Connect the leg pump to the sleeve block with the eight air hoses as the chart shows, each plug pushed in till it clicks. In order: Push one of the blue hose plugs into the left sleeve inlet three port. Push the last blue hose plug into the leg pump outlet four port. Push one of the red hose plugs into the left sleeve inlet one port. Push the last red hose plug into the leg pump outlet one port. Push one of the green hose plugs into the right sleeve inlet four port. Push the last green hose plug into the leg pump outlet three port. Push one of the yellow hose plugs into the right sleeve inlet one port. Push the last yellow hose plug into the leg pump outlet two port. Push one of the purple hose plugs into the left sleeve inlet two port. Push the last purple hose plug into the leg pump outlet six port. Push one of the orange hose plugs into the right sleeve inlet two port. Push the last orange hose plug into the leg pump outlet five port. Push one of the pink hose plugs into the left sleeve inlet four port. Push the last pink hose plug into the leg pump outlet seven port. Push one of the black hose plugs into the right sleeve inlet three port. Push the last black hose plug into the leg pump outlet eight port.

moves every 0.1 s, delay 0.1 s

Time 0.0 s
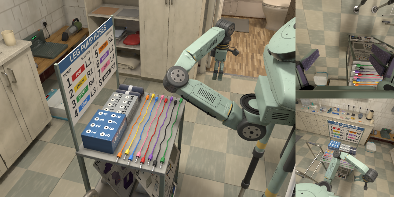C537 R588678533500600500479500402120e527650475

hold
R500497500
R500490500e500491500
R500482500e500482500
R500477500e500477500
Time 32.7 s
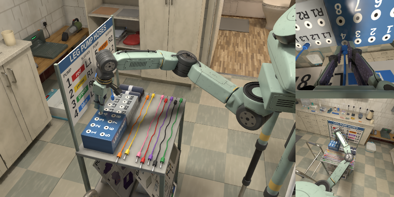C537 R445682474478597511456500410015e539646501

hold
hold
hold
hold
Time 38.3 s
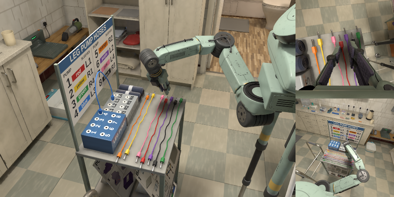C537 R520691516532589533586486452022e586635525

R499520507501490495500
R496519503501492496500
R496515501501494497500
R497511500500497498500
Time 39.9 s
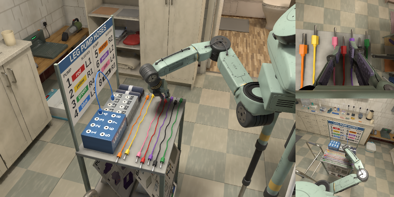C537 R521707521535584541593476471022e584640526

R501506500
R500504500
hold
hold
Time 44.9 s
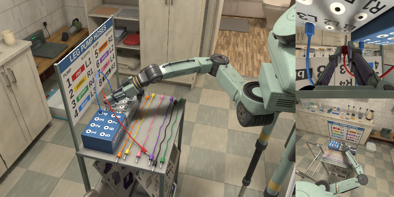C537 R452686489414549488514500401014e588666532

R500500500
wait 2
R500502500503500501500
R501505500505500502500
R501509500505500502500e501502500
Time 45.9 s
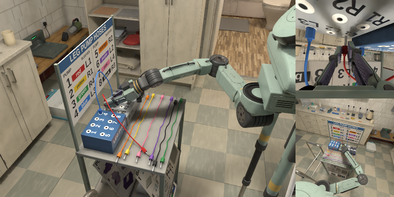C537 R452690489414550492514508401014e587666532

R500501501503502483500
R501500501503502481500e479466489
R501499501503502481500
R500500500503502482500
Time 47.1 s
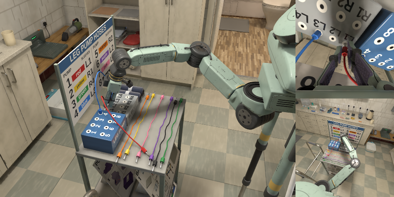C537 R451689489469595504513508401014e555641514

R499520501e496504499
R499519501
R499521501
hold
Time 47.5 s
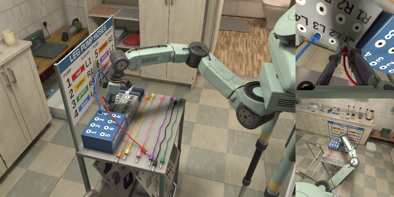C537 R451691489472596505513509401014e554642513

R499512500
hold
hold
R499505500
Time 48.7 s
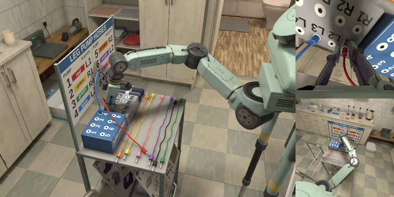C537 R452693489474596505513509401022e554642513

R521487502498502498500e516490507
R530484501496504497500e519496511
R537482500495506495500e521503514
R543482499493508492500e522500513
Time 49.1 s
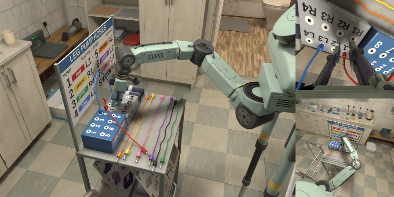C537 R463687489477597502509504401022e560640516

R545484497491510490500e523495510
R542487491490511489500e520496508
R536491485490511489500e513497505
R528497476490512489500e505499502
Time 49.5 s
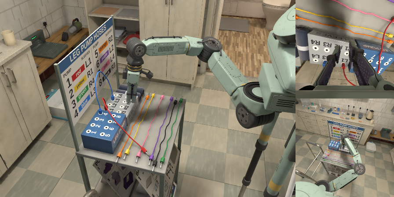C537 R481681486490599492494491401022e570639521

R521503468490512489500e497502499
R514508461489511489500e491505498
R511510457488512488500e487507497
R510510456489512488500e487508497
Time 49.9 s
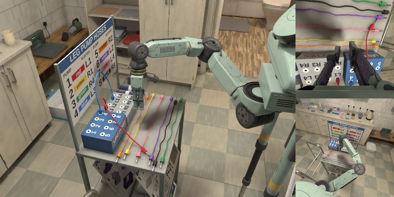C537 R490682472502597477474478406022e570639521

R510510457490512489500e489510498
R511511455489512490500e490511499
R510512457489512490500e492512500
R509512460489511490500e492513500
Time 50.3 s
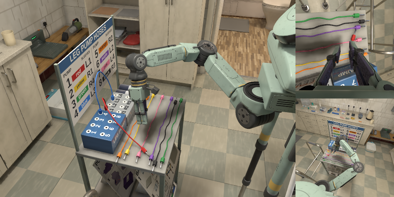C537 R494687453512591461454470416022e565643520

R508514464490511490500e493516501
R504518473491510491500e495517502
R500521482492508493500
R496522491494506495500
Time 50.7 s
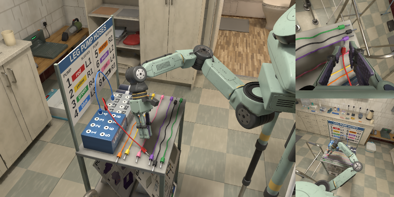C537 R496694439517583447438467429022e562649520

R495521498496504497500
R495516502497503498500
R497511502
R498506501
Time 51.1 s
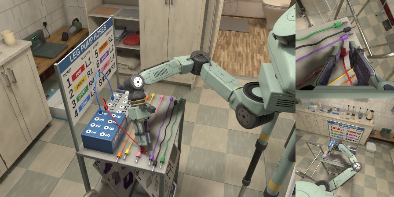C537 R494702438518579441432466435022e561656521

R500502500500500500500
R500500500
hold
hold
R501503501498500502500
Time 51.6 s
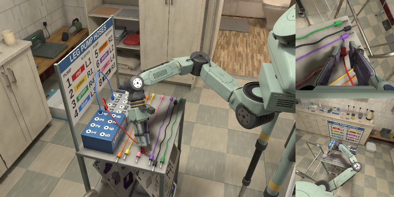C537 R494703438518579441432466435022e560658521

R502506501496499504500
R501510500496499504500e507509505
R499512499497499503500
R497511499498499502500
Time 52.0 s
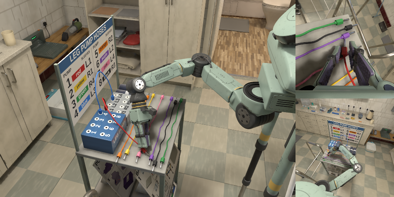C537 R495706438514577437434460436022e563661523

R496508499
R497506500
R498504500
hold
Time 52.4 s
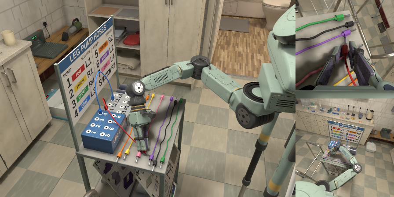C537 R493709438514576436435458436022e562664523

hold
R500501500500500500490
hold
hold
hold
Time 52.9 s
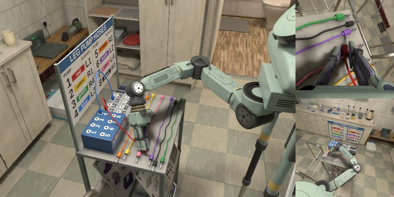C537 R493709438514576436435458436017e562664523

hold
R500500500500500500495
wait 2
R500496500501500501490
R501491499502500502500
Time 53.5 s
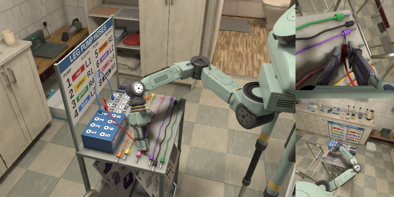C537 R493709438514576436436458436016e562664523

R502484499504501503500
R502477499506501504500
R500472498508500506500e502469496
R498469498509499507500e502465494
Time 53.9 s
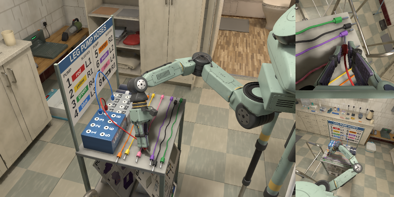C537 R494703437510580441437459434015e563658523

R494467499511499509500e501463491
R491468500512500510500
R488468499513500511500e495475488
R486468499514500511500e490487489
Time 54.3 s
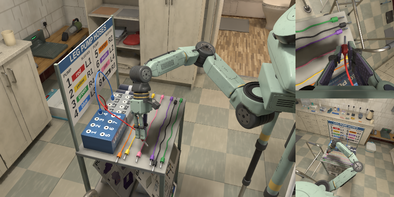C537 R491689437500589455442463427015e563642519

R484471500514500511500e486494489
R482474500514500512500e484496488
R480481499514500512500e483497487
R478486499514500511500e483495485
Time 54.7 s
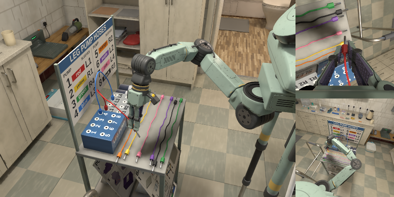C537 R485676437484595474448470420015e558638514

R475491499514500511500e482496484
R474494498514500512500e482499484
R473496498514500512500e481502484
R472497498514500512500e482501483
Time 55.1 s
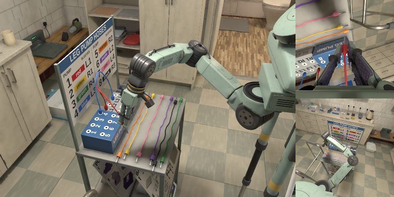C537 R474672437468595494452479415015e550637507

R473498498514500512500e485496483
R473498499514500512500e486497483
R473501500513500511500e485503485
R473505502513500511500e487504487
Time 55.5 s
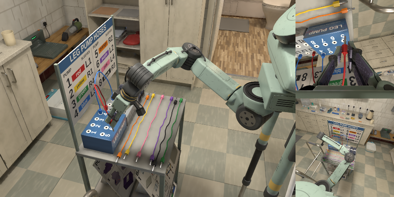C537 R462670436453587514455490411015e542636500

R474511505512500510500e491502490
R474514507510500509500e493502492
R474515510507500507500e494504494
R475515511505499504500
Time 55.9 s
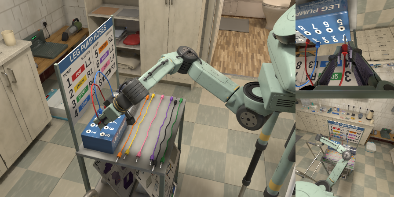C537 R451673438441575529455499411015e537638495

R476512512503499502500
R479507511
R485503507
R491502505
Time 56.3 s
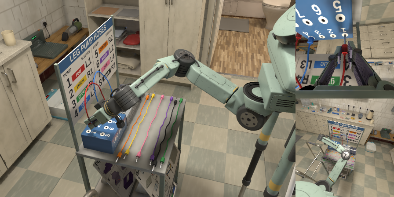C537 R440678443438572532456502410015e535641493

hold
R499501501500500501500
hold
hold
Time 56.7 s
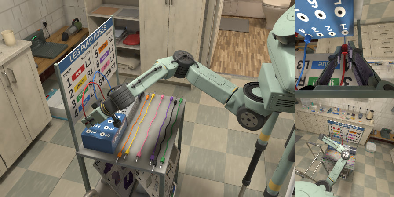C537 R438678444437571532456501410015e535642493

R500503500501500500500
R500506500
R500509500e499500499
R500510500499500498500
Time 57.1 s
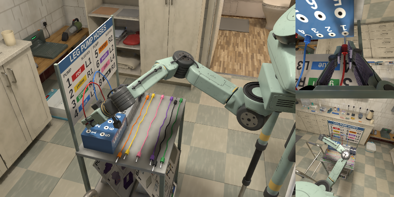C537 R438680444437571533456502410015e534642493

R500507500497500494500
R499505500495500489500
R499503500493500485500
R500502500492501484500
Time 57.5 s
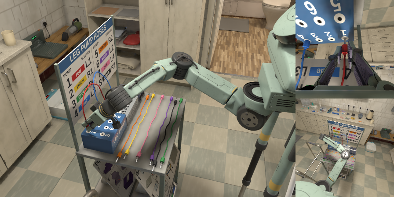C537 R437683444444577530456502410015e533644492

R500503501492501483500
R499504501492500483500
R499507501494500486500e491502485
R499510500496500490500
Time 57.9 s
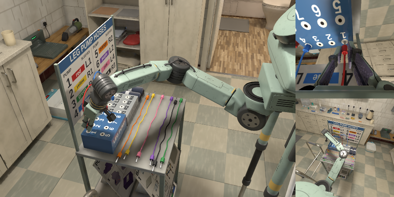C537 R437683444464591519456502410015e529646486

R499513501498500494500
R500517501
R500520501
R499520501
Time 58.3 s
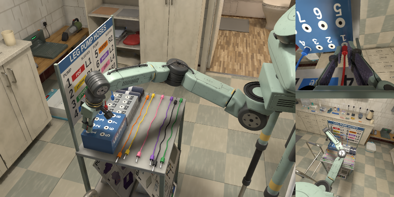C537 R437685444472595516456502410014e527647484

R499513501
hold
hold
R499507501
R499502501500501498510
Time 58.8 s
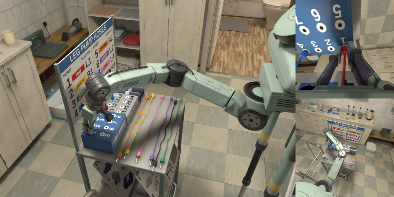C537 R437687444472595516456502410014e527648484

R499501501500501499508
R499499501500500500500
hold
R501499500
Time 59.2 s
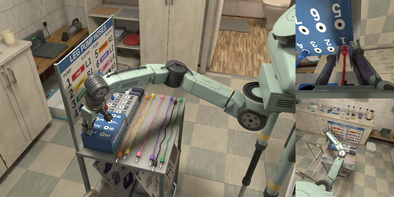C537 R437688444473595516456503410022e527648484

R503498498
R506495497
R512491496500499499500
R517489496500497498500
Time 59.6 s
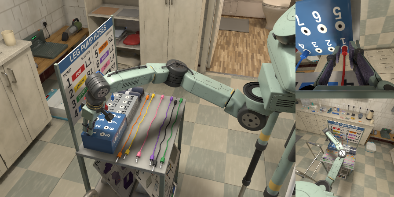C537 R438687444473595516456503410022e527647484

R523488497500494497500e509490511
R529489498501491494500
R533491501501488492500
R534494503501486491500
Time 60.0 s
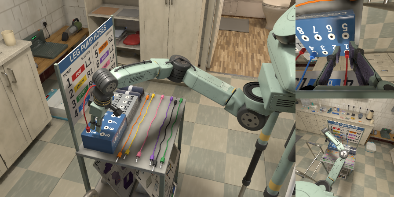C537 R448681442476596514464505407022e531644489

R535495505502484490500
R535494505502484490500e511495513
R535495508501484490500e512495514
R534497512501484490500e516492516
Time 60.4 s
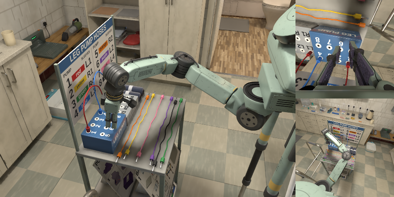C537 R463679444486598512487511401022e536643495

R535501519502484489500e521489519
R535503526502484489500e522494521
R535505532501484490500e527494524
R534506537501485490500e531492524
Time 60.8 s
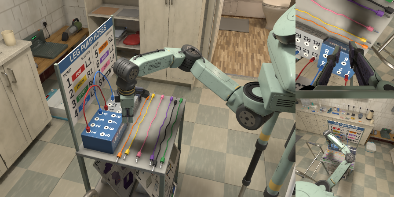C537 R479678451497599513513513402022e544640504

R535506540502485490500e531497524
R535507539502484490500e529502523
R534508539501484490500e533493519
R534507539501485490500e534493517
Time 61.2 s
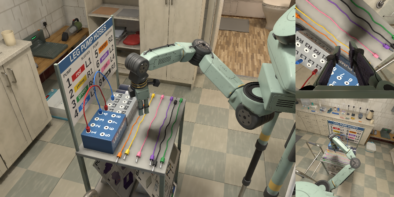C537 R494681468507599516537512408022e558638514

R536507539502485490500e533501518
R535507538502484490500e534497515
R534507539502484490500e536491511
R535506539502485490500e536496511
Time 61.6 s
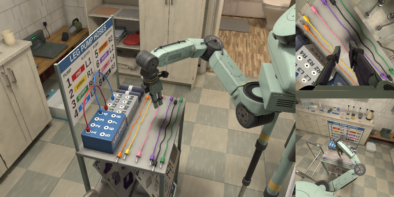C537 R509684484517596520559507419022e574636521

R536507539502485490500e536501511
R535508538501485491500e538492505
R535507538501485490500e539491504
R535506538502484490500e537499505
